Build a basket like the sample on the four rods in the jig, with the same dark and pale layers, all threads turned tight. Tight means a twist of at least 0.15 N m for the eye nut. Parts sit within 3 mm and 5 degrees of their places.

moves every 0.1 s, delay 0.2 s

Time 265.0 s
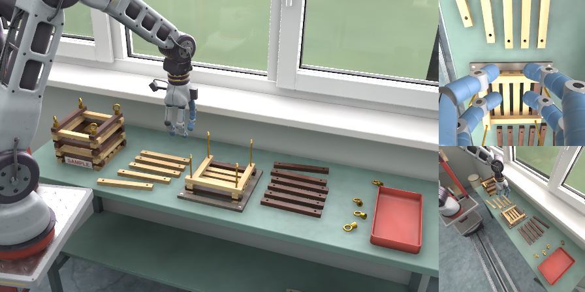C531 R471672564501600500533500595026t519479646i518521647m482521647r482479647e414554510

R468538543500501501500
R470539539
R477537530
R487530517
R496521506
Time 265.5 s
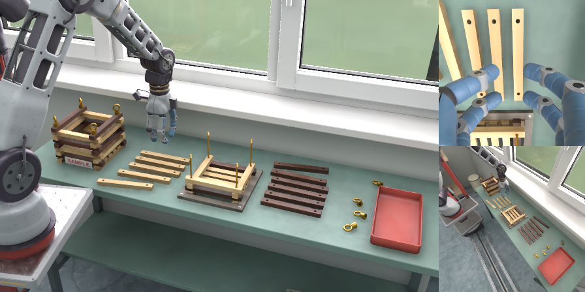C531 R455690585500600499533501594026t519479646i518521647m482521647r482479647e415562528

R500510501
R500503500
hold
hold
R500509500
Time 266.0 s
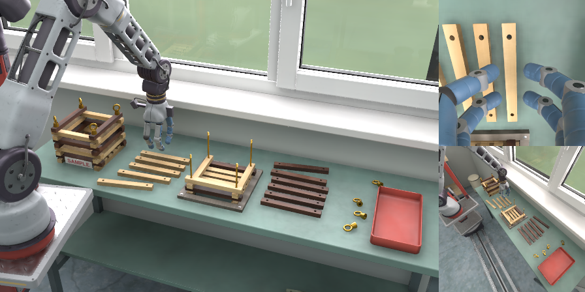C531 R452698588500600500533500594026t519479646i518521647m482521647r482479647e416567535

R500518501
R500521501
R500517500
R500513500
R500511501
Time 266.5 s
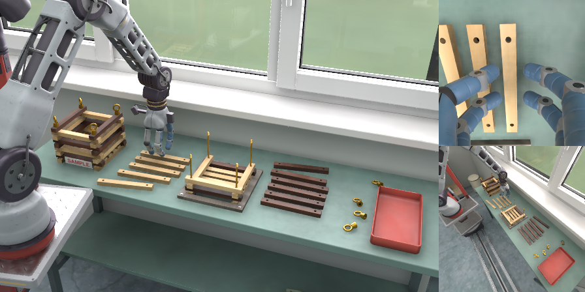C531 R452704588500600500533500594026t519479646i518521647m482521647r482479647e418569537

R501508502
R501507503
R501504502
hold
Rr500499500
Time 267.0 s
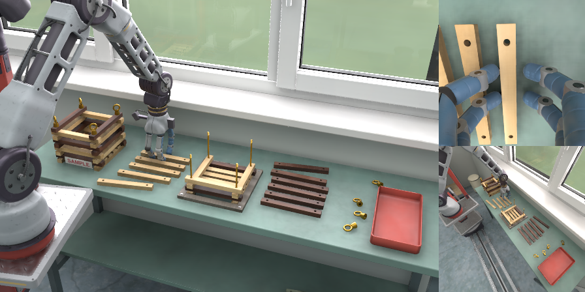C531 R453709589500600500533500594026t519479646i518521647m482521647r482480647e420572540

hold
R500500500
Rt500503500i500496500m500497500r500504500
Rt500504500i500494500m500495500r500505500
Rt500504500
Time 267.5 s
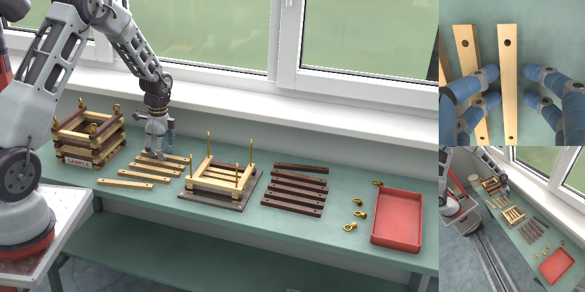C531 R453709589500600500533500594026t519479646i518521647m482521647r482479647e420573540

Rt500504500i500496499m500495500r500504500
Rt500503499i500494498m500495498r500505498
Rt500510496i500483492m500484493r500517493
Rt500518491i500473486m500474486r500527486
Rt500519491i500472485m500473486r500528485
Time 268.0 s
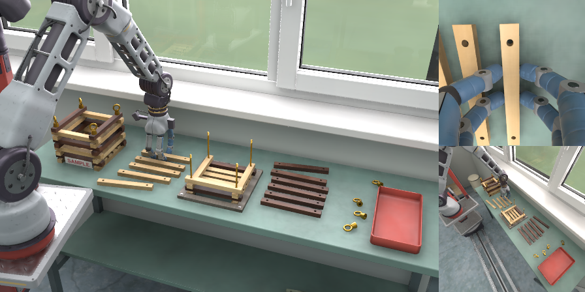C531 R453709589500600500533500594015t519484646i518515647m482515646r482484646e420573540

R500499500t500519491i500472485m500473486r500529485
R500498500t500521490i500469483m500470484r500531483
R500493500t500521489
R500487500
R500473500
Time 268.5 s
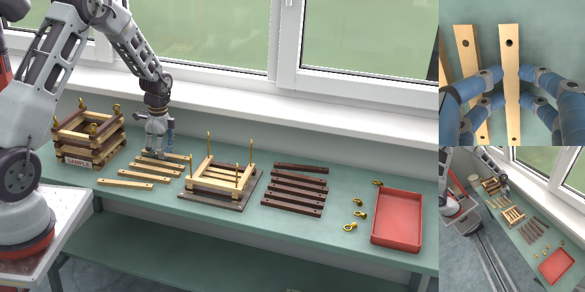C531 R453708589500600500533500594012t519485645i518513645m482514645r482486645e420572540

R500457500
R501444500
R503438500i500468482m500469483r500532482
R515445496
R533459490
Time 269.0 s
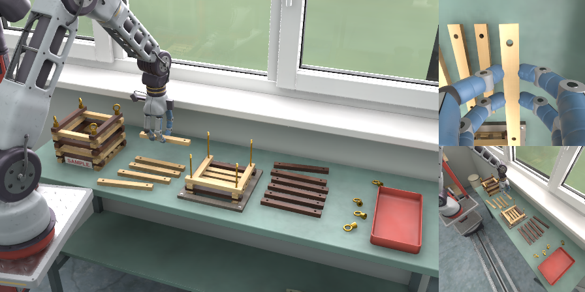C531 R453689589500600500533500594012t519486645i518513645m482514645r482486645e415564532

R550477485
R558489483
R561497482
R562498481
R561498481500501499500
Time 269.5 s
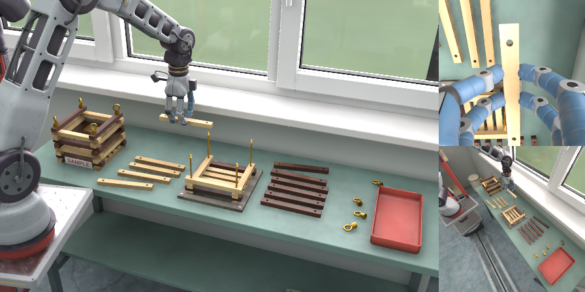C531 R474674583499600500533500594012t519486645i518513645m482514645r482486645e418561524

R558498482
R549499485
R536499489
R521499494
R509499497
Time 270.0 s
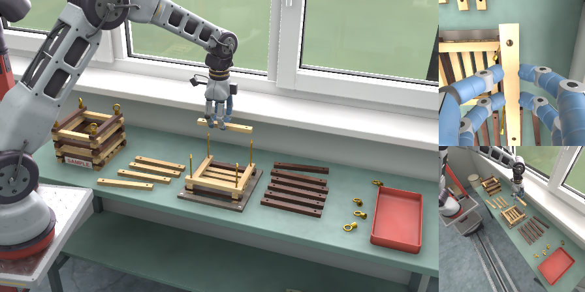C531 R502673574500600500534500594012t519486645i518513645m482514645r482486645e434569522

hold
R500500500
hold
R500500499
R497501493500501500500
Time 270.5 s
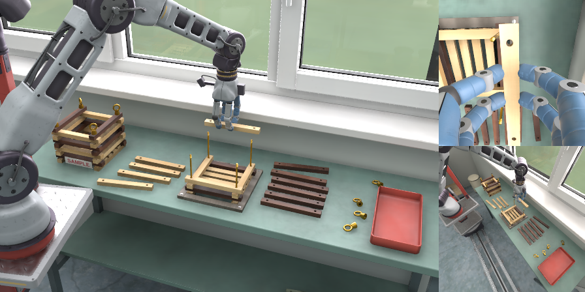C531 R505673573500600500534500594012t519486645i518513645m482514645r482486645e437571522

R495502487
R495502486
R497503490
R498504495
R500506498
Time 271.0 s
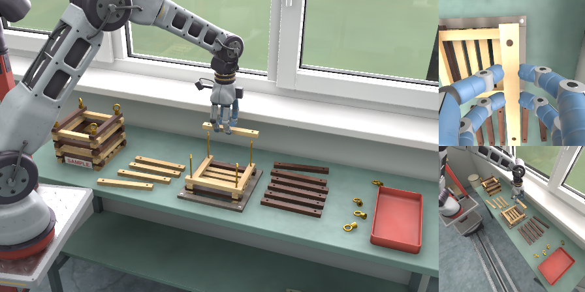C531 R504673568500600500535500594012t519486645i518513645m482514645r482486645e435569520

R500508500
R500509500
hold
R500502500
hold
